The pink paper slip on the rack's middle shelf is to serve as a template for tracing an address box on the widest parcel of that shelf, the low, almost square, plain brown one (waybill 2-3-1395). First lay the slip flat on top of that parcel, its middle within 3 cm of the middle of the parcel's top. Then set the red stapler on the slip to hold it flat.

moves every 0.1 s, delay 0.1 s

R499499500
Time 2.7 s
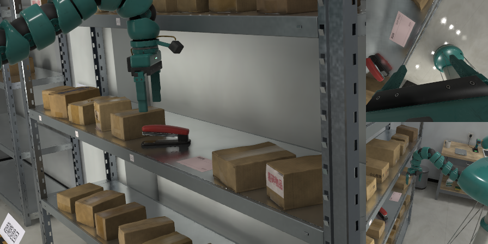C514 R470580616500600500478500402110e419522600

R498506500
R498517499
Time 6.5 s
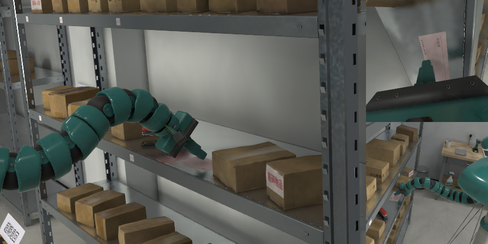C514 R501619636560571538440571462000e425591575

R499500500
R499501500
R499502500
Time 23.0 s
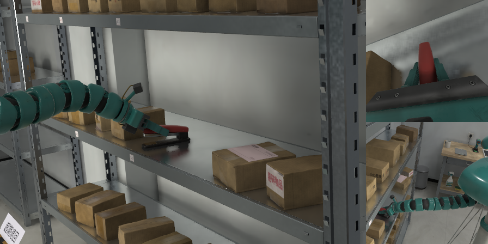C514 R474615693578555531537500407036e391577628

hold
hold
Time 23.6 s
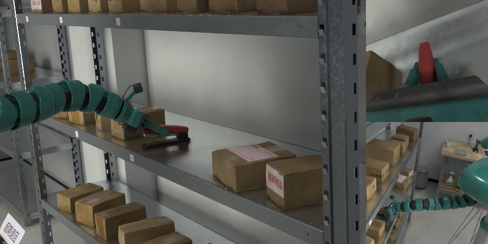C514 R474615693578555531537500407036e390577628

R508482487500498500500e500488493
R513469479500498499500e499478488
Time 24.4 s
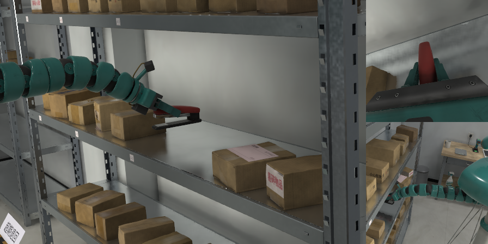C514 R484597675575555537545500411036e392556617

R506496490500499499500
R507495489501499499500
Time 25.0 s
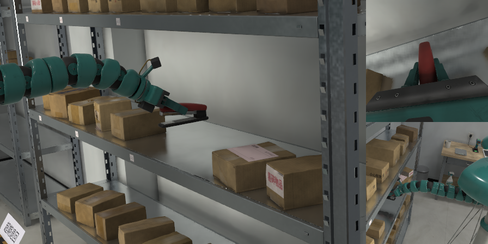C514 R489594668575554538545500411035e395559612

R500500491500495500500e524535472
R508497482500495500500e531525467
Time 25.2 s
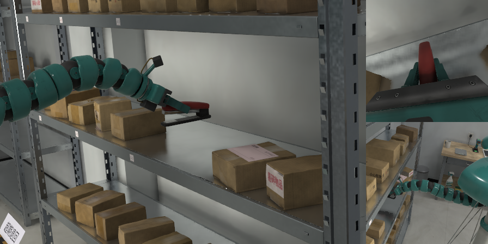C514 R490594667575554539546500411035e398568608

R516495475501495500500e535517463
R518495471501495500500e535513460
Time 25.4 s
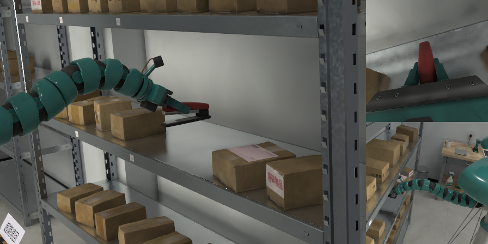C514 R492593662573555542550499414036e407575597

R522495464501495500500e538511454
R526494457500494500500e539508449
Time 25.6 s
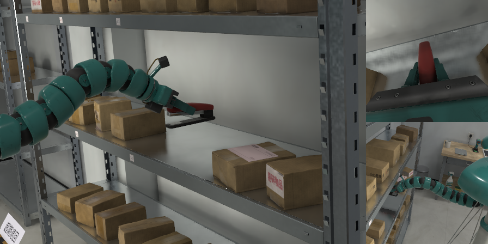C514 R494593658571554544553500415036e411576593

R530495453501493500500e537504448
R530496453501493500500
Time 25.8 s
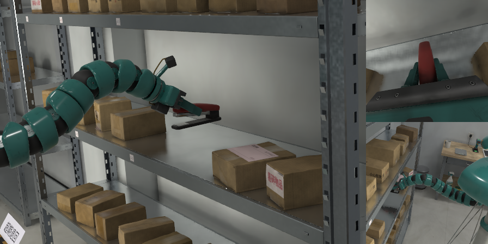C514 R499592650569555547557499418036e418578582

R530496452501493499500
R530497452500493499500
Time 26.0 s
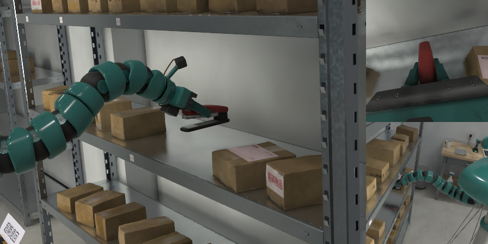C514 R506592638566555552562500422036e427579567

R529498453500493500500
R527498456501494500500
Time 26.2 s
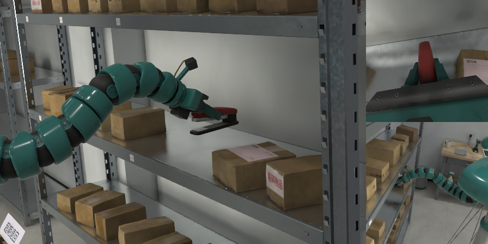C514 R512592628563555555566499425036e433579559

R524498461501495499500
R520499467500495499500e521506474
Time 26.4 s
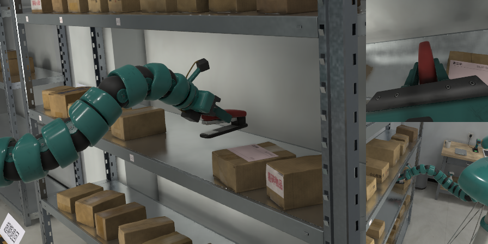C514 R517592618560555558570500428036e437580552

R518499470500496499500
R517498471501497499500
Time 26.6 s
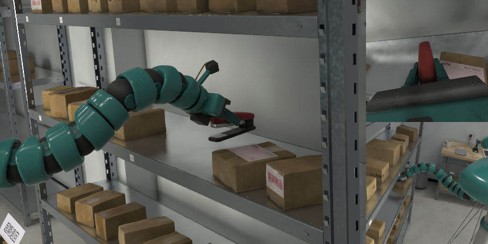C514 R520592613559555560572500430036e439580549

R517502472500497500500
R515505474500497500500
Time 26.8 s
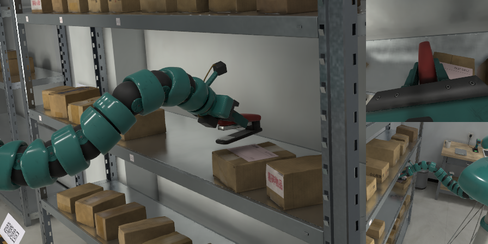C514 R524592607557554562573500432036e442581545

R513507478
R509506483
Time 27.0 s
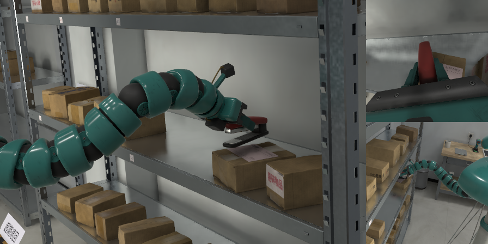C514 R527593601556554563575500434036e444581542

R504502492
hold
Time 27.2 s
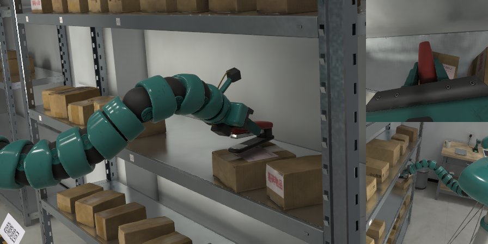C514 R530595597555554563575500434036e445581539

R499498500
hold
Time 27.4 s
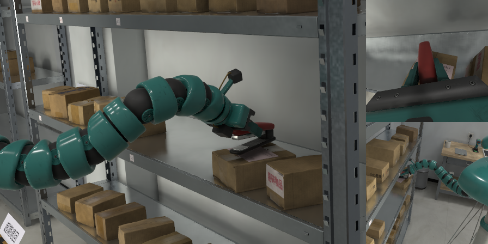C514 R530595597556554563575500434036e445581539

hold
R499500501500499500500
R499503501
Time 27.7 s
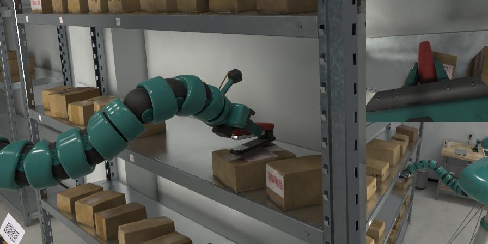C514 R530595596556554563575500434036e445581539

R498506501
R498506501
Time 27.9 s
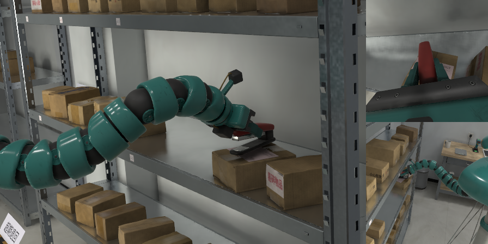C514 R530596597555555563576500435036e445582539

R498504500
hold
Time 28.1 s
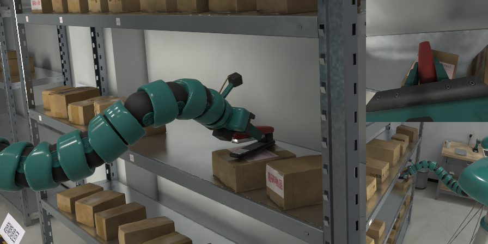C514 R530598597555555563576500435036e445583539

hold
hold
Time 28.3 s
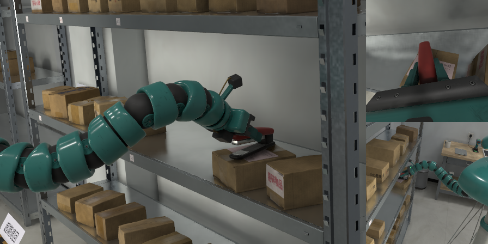C514 R529598597555555563576500435036e445583539

R499499501
hold
R499499502
R499499502
hold
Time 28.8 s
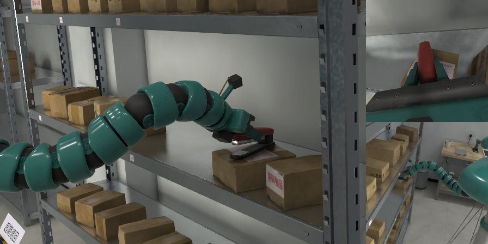C514 R529598597555555563576500435036e445583539

hold
R499499500500500500530
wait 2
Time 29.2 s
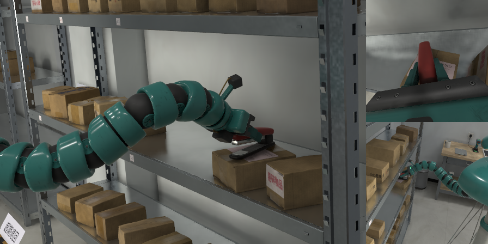C514 R529598597555555563576500435036e445583539

hold
hold
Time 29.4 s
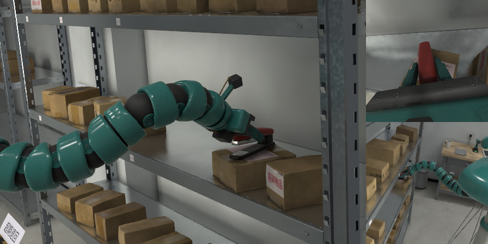C514 R529598597555555563576500435054e445583539

hold
R499500501500500500507
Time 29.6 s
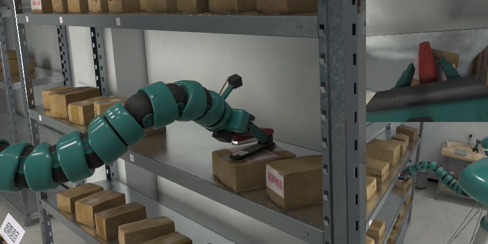C514 R529598597555555563576500435066e445583539

R496496496
R490490490500500500505
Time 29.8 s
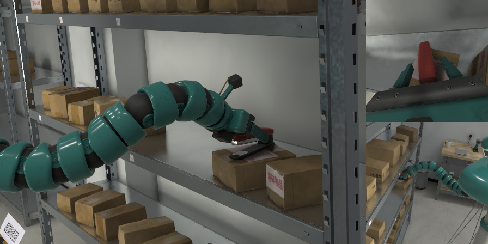C514 R529598597555555563576500435073e445583539

R484483481
R479477475500500500516
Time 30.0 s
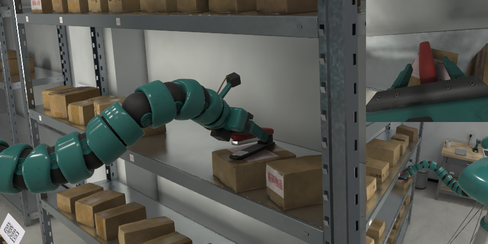C514 R528596595555554563576500435078e444583536

R476470472
R475466471500500500511
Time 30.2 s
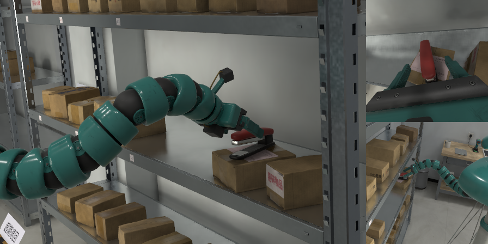C514 R523592590555555563575500434094e443582530

R476466472
R478468474500499500505e498487467
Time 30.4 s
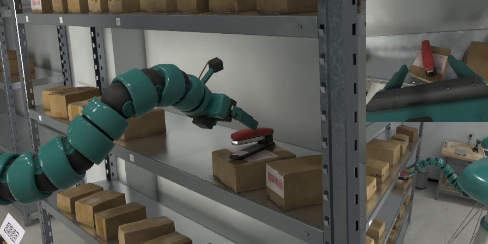C514 R518585584556554563575499434105e441579522

R482474479e501491474
R487480485
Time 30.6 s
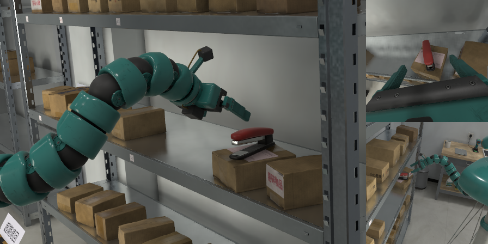C514 R513579579556555563575499434110e439576515

R493488491
R496494498
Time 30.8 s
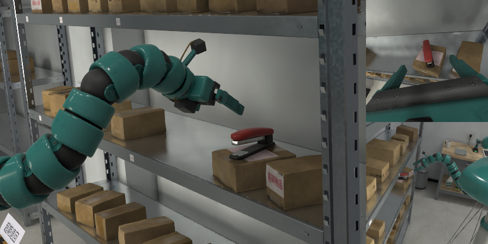C514 R510575575555555563575499434110e439574511

hold
R499498501
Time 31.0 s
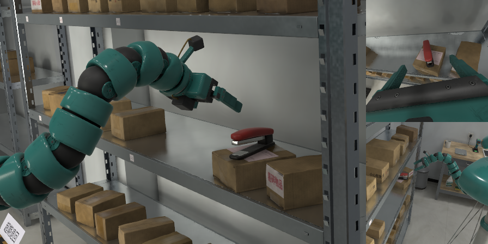C514 R510574574555554563575499434110e439574510

hold
hold
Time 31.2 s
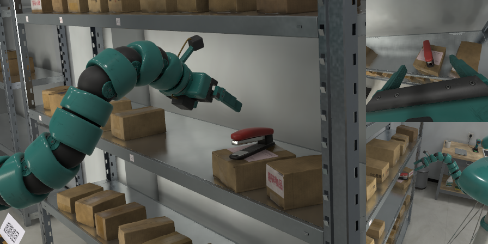C514 R510573574555554563576499434110e439574510

hold
hold
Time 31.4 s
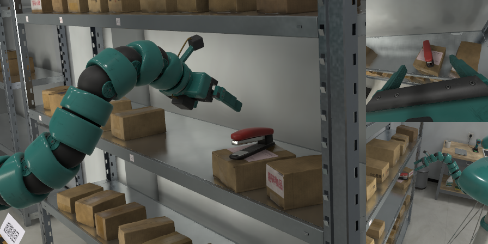C514 R510573574555554563576499434110e439574509

hold
hold
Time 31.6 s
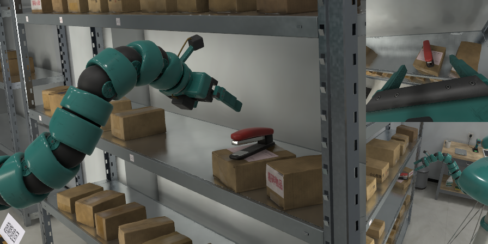C514 R510573574555554563576499435110e439573509

hold
hold
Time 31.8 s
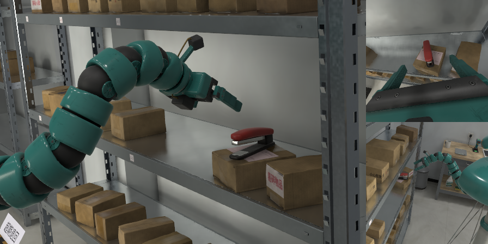C514 R510573574555554563576499435110e439574509

hold
hold
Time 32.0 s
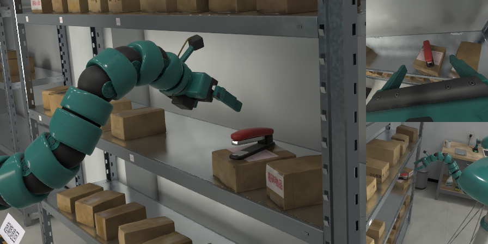C514 R510573574555554563576499435110e439574509

done
